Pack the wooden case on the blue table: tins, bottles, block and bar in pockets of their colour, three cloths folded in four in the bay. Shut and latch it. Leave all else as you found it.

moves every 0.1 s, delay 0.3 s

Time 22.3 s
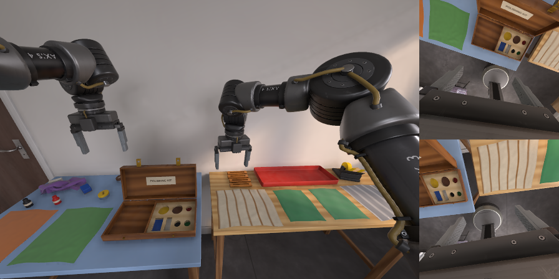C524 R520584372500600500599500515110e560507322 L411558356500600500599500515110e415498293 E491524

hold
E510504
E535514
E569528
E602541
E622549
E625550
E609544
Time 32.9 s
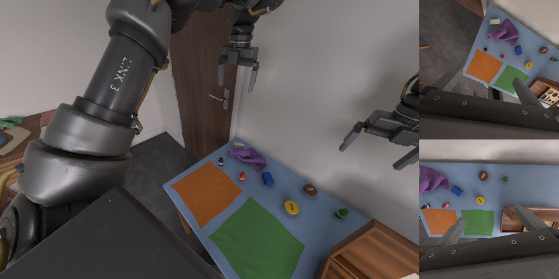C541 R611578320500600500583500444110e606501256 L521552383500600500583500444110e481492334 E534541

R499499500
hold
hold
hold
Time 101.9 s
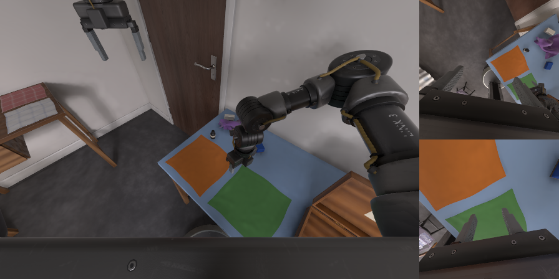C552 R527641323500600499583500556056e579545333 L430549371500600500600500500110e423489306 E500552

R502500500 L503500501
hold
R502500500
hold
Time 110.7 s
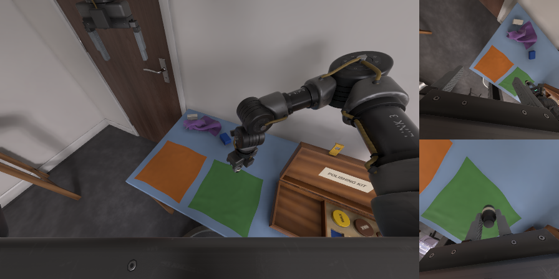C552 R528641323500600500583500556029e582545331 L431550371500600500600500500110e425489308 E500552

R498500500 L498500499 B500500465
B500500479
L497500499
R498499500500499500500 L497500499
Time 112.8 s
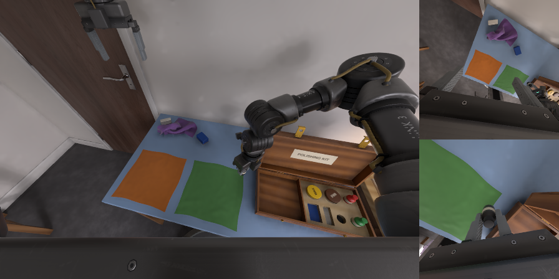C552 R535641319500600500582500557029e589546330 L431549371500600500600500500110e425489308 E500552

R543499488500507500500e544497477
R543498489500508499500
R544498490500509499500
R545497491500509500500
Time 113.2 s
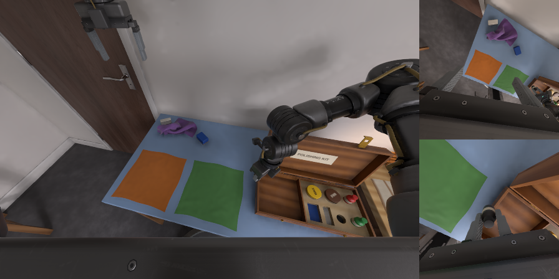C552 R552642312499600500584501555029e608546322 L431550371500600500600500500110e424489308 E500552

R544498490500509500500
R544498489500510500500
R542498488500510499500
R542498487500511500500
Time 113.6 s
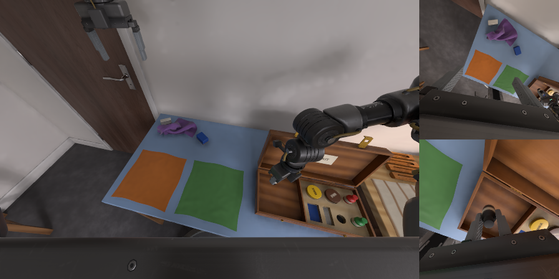C552 R569640308500600500589500545029e627546308 L431549371500600500600500500110e425489308 E500552

R540499484500511500500e534501452
R540499481500512500500
R539499478500512499500
R539499477500513499500
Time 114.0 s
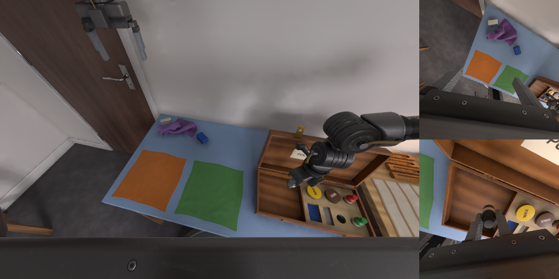C552 R585640304500600500595500532029e642547291 L431549371500600500600500500110e425489308 E500552

R539500475500513499500
R538499475500513500500
R537499474500513500500
R536500474500513500500
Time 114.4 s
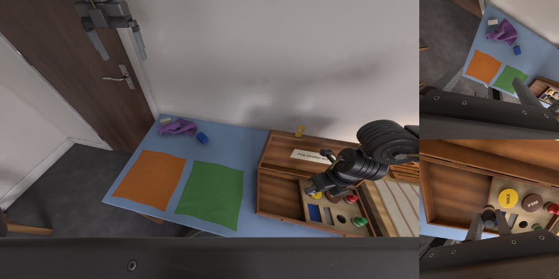C552 R598639297500600500598500519029e650548275 L431549371500600500600500500110e425489308 E500552

R537502473500514500500
R537505472500515500500e502512438
R533509475500516499500e499505449
R527513478499515499500e498497465
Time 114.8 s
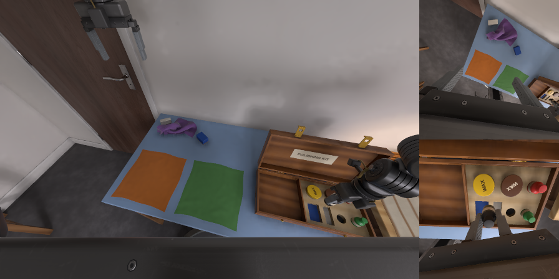C552 R613639287500600500600500502029e657554250 L431549371500600500600500500110e425489308 E500552

R516519488500510499500e499494484
R507523495
R501523500
R499519501500500500500
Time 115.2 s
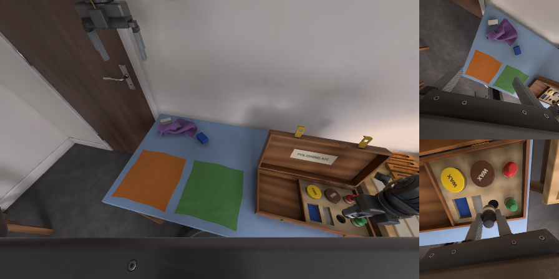C552 R626643277500600500598500480029e657556228 L431549371500600500600500500110e424489308 E500552

R499511501
R499504500
hold
hold
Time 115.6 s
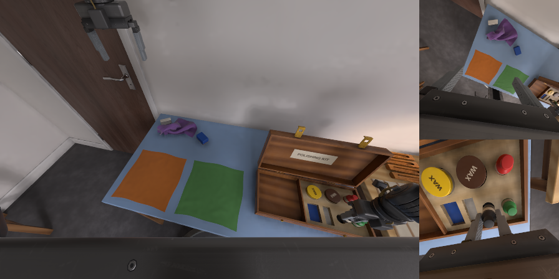C552 R627652276500600500598500478029e657556231 L431550371500600500600500500110e424489308 E500552

hold
R500502500
R500504500
R500505500
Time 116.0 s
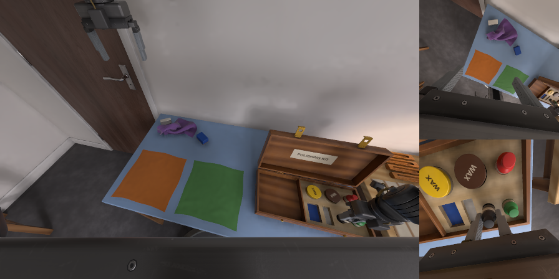C552 R627652276500600500598500478029e657556231 L431550371500600500600500500110e424489308 E500552

R500505500
R500505500
R499505500
R499505500
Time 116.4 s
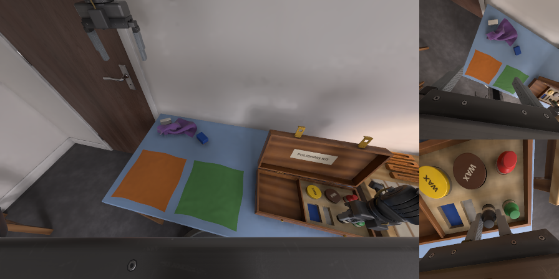C552 R627654276500600500598500478029e657556232 L431550371500600500600500500110e424489308 E500552

R500505499
hold
R500501500
R500500500
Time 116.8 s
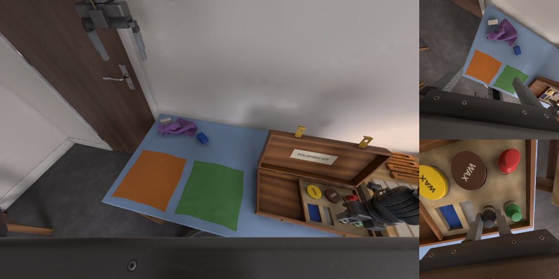C552 R627656276500600500598500478029e657556233 L431550371500600500600500500110e424489308 E500552

hold
hold
R500500500500500500510
R500500500500500500507
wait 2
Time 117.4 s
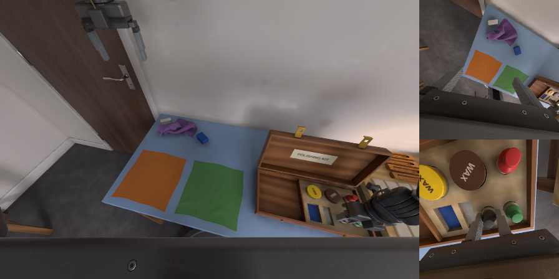C552 R627656276500600500598500478029e657556233 L431550371500600500600500500110e424489308 E500552

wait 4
R500490500
R500480500
R500470500
R498468501500500500511
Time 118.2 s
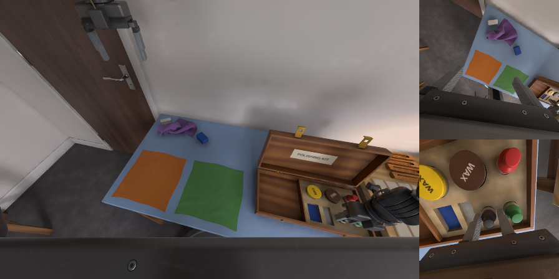C552 R627656276500600500598500478036e657556233 L431550371500600500600500500110e424489308 E500552

R491472506500495500500
R482479514500490500523
R470486524500486500500
R462490530500485500500
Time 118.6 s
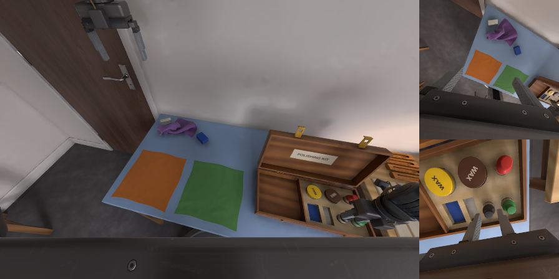C552 R627645276500600500598500478044e657555229 L431549371500600500600500500110e424489308 E500552

R459495530499485500500
R459499528499485500500
R461501526500486500500
R461502526500486501500
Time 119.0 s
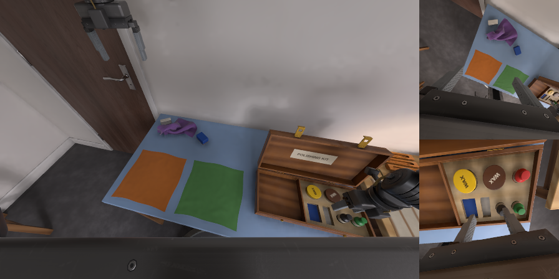C552 R615640285500600501600500496059e657555249 L431549371500600500600500500110e424489308 E500552

R461502525500486501500e480496561
R460502524500486500500e476490563
R461501523501486500500e469484560
R459501520500487500500e465483559
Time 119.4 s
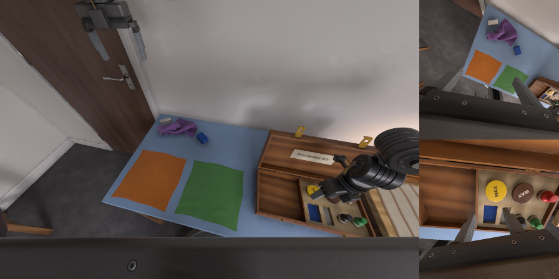C552 R600641295500600500599500515059e651555273 L431549371500600500600500500110e424489308 E500552

R459500517500488500500e465487553
R458500514500488500500e460488551
R457500512500489501500e456488547
R456500511500490500500e454489545
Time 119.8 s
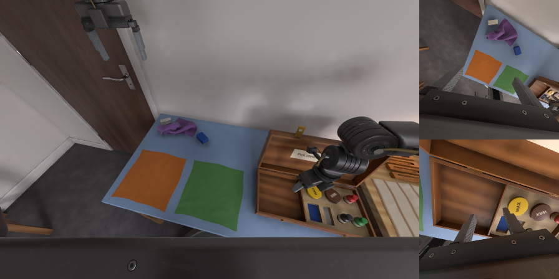C552 R587641303500600500595500530059e642550291 L431549371500600500600500500110e425489308 E500552

R455499510500491500500e454496540
R454499509500491500500e454500536
R455500509500491501500e452498531
R456500510500491501500e452497527
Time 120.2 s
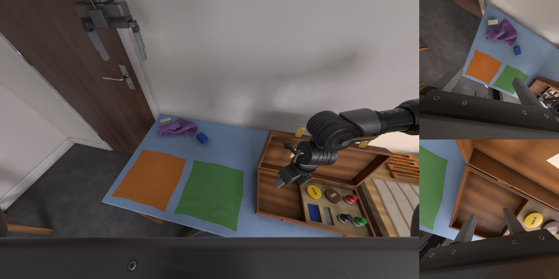C552 R569641308500600500589500545059e621546313 L431549371500600500600500500110e425489308 E500552

R457500512500493500500e455498524
R457500513500495500500
R458500516
R460500519
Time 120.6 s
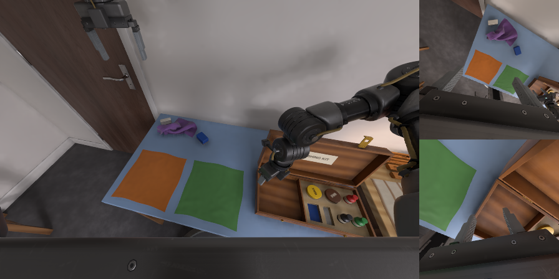C552 R552641312500600500583500555059e603545324 L431549371500600500600500500110e424489308 E500552

R465499519500501501500
R471500517500502500500
R479500513
R485500509
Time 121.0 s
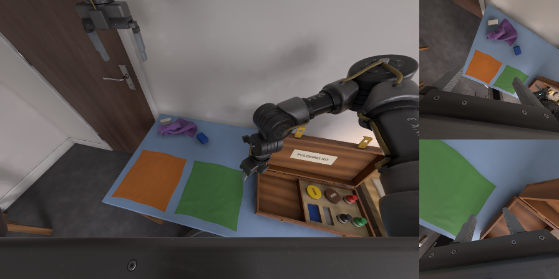C552 R536642318500600500582500558059e588546330 L431550371500600500600500500110e424489308 E500552

R493500505
R497500502
R500500500
hold
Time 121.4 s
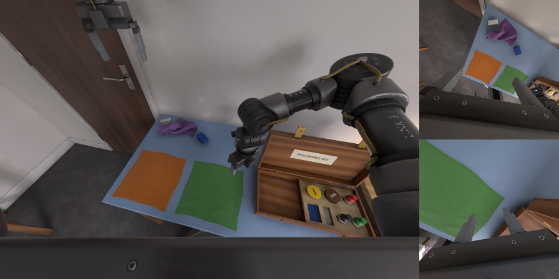C552 R528641323501600500583500556059e582546331 L431550371500600500600500500110e424489308 E500552

hold
B500500505
B500500519
L499500499 B500500538
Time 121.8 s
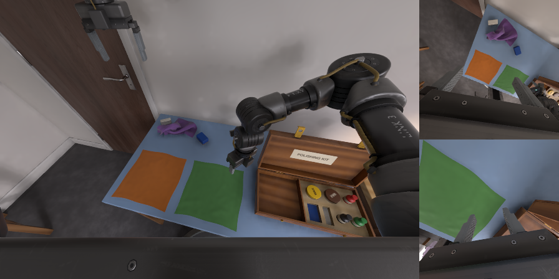C552 R528642323500600500583500556059e582547331 L431550371500600500600500500110e424489308 E500552

R498499500 L497500499 B500500554
L495500499 B500500561
R497499500 B500500560
B500500548
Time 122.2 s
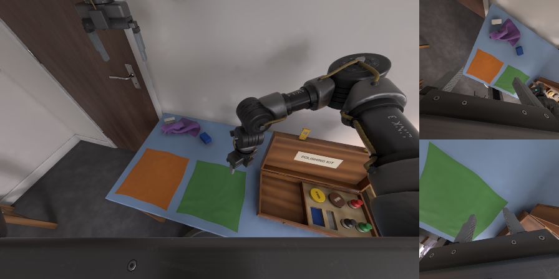C552 R527642323500600500583500556059e579546333 L430550371500600500600500500110e421489306 E500552

B500500530
hold
R504501500 L504500501
L503500501
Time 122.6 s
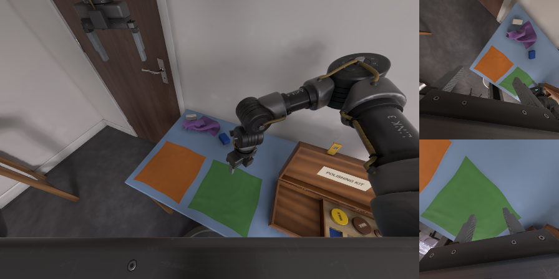C552 R528641323501600500583500556059e582546332 L430550371500600500600500500110e424489307 E500552

R501500500
hold
hold
hold
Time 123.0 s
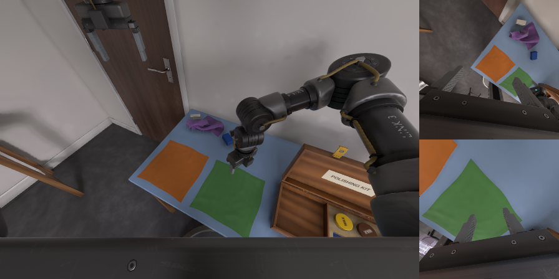C552 R528642323500600500583500556059e582547331 L431550371500600500600500500110e424489308 E500552

hold
R501500508500501500500
R500500516
R500500527500502500500
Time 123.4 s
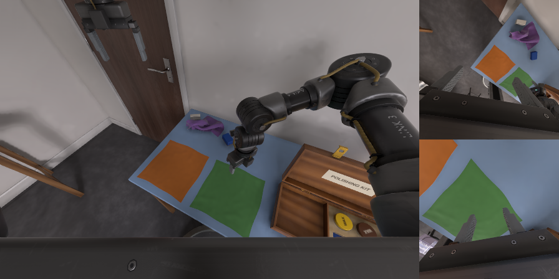C552 R528641323500600500583500556059e582546331 L431550371500600500600500500110e424489308 E500552

R499501533500503500500
R500501539500504500500
R499502542501504500500
R499502543501504500500
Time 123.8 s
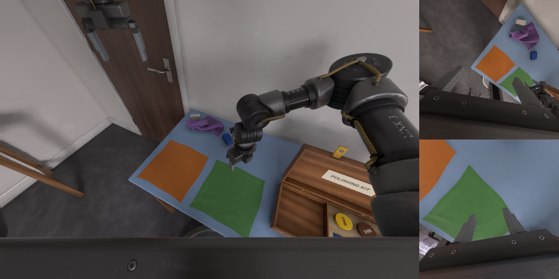C552 R528641330500600499584500555059e583547331 L431550371500600500600500500110e424489308 E500552

R498502542501504500500e488499502
R497502542500504500500e485499503
R497503542501504500500e483501503
R496504540501503501500e482503503
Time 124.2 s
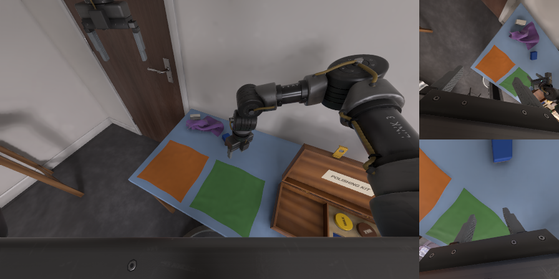C552 R528642344500600500586500551059e581547332 L431550371500600500600500500110e424489308 E500552

R496506540501503500500
R495508544500503500500
R494513544500503500500
R495518537501503500500
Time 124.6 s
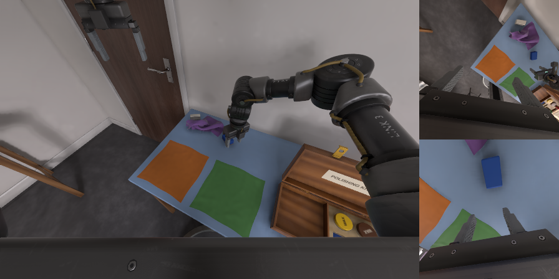C552 R527643359500600500589500546059e575548333 L431550371500600500600500500110e424489308 E500552

R496523525
R498526513
R499527504
R500524500
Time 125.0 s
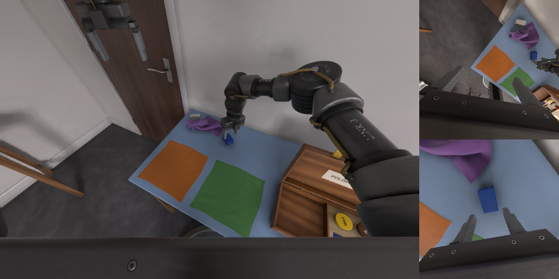C552 R524649376500600500590500543059e560555333 L431550371500600500600500500110e424489308 E500552

R501518500
R500510500
hold
hold
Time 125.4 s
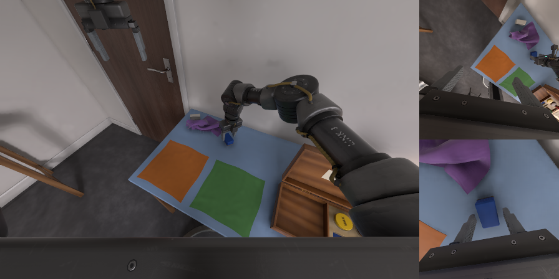C552 R524657378500600500591500542059e556561333 L431550371500600500600500500110e424489308 E500552

R500500499500500500495
hold
hold
R500500500500500500495
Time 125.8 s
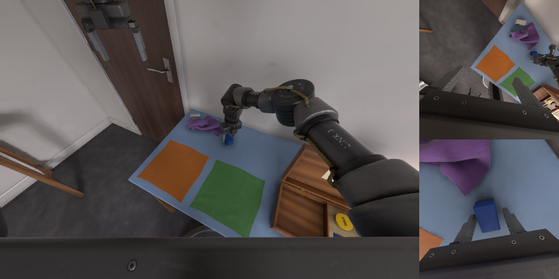C552 R524660378500600500591500542059e556563333 L431550371500600500600500500110e424489308 E500552

hold
R500500500500500500495
hold
R500500500500500500495
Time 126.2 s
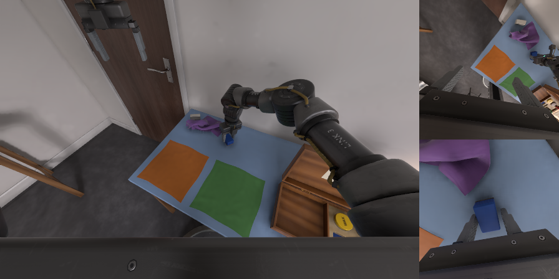C552 R524660378500600500591500542051e556563333 L431550371500600500600500500110e424489308 E500552

hold
R500499500500500500495
hold
hold
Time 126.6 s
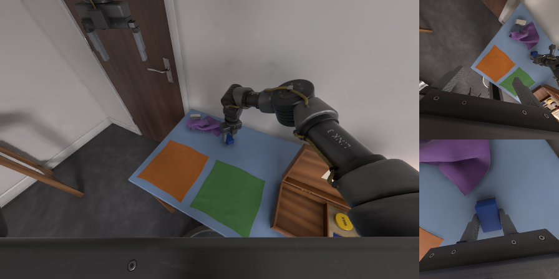C552 R524660378500600500591500542042e556563333 L431550371500600500600500500110e424489308 E500552

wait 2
R501492498
R502484495
R503475491
R504473487e521475501
R505476482
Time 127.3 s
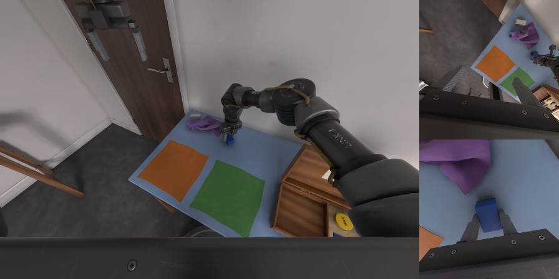C552 R524657378500600500591500542041e558561333 L431550371500600500600500500110e424489308 E500552

R506482479499498500500
R507488475499497500500
R508490473
R508491470500498500500
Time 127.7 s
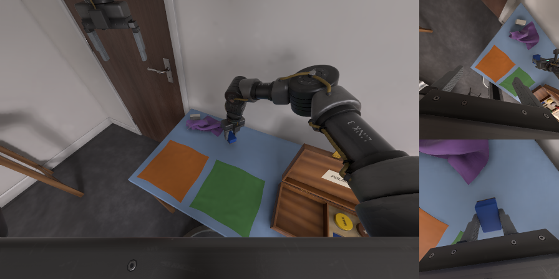C552 R526649372500600501590500543041e566553334 L431550371500600500600500500110e424489308 E500552

R508491468500497500500
R508492465
R509493463499497500500e524492496
R510494460e523493495 Le500500500
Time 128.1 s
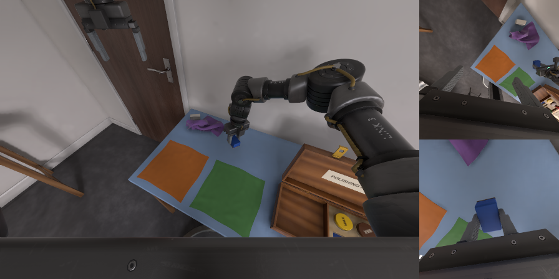C552 R529645361500600501589500546041e576550332 L431550371500600500600500500110e424489308 E500552

R510495458499497500500e521495495
R510496454500497500500e521498494
R510495452500497500500e519497495 Le501500499
R511497449499498500500e515499495
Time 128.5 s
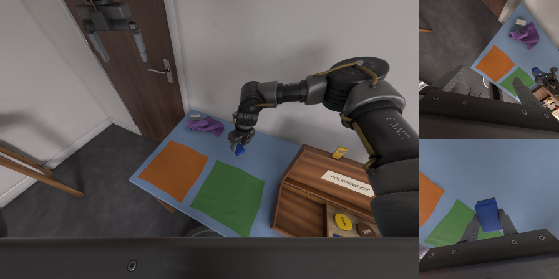C552 R533643346500600500587500549041e585548331 L431550371500600500600500500110e424489308 E500552

R511497448499498500500e513498496 Le496497500
R511500452499497500500e509502497
R509499458e505499499
R507500468e502502500 Le499500500
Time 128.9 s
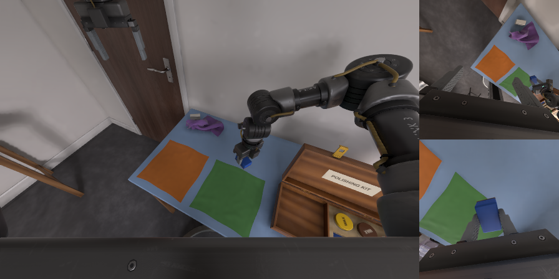C552 R537641328500600500585500552041e591546329 L431549371500600500600500500110e425489308 E500552

R505499477500499500500
R503500487
hold
hold
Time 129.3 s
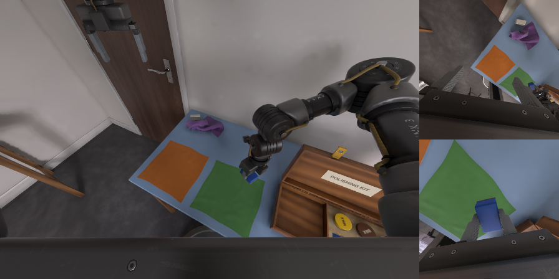C552 R540642314500600500584500554041e593547329 L431550371500600500600500500110e424489308 E500552

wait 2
B500500494
B500500484
B500500471
L503499500 B500500460
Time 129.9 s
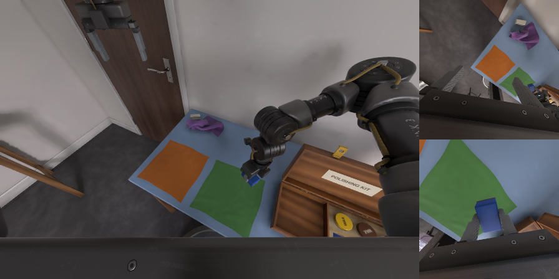C552 R540641313500600500584500554041e593547328 L431550371500600500600500500110e424489308 E500552

B500500449
R502500499 B500500440
L501500500 B500500431
B500500426
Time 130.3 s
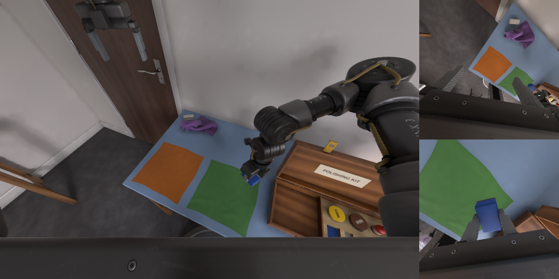C552 R540641313500600500584500554041e593547328 L431550371500600500600500500110e425489308 E500552

B500500421
L501500500 B500500418
B500500417
B500500417
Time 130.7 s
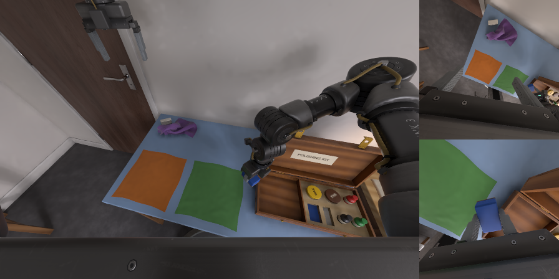C552 R540641313500600500584500554041e596547326 L431550371500600500600500500110e427489310 E500552

L500499499 B500500419
L500499499 B500500423
B500500430
B500500436
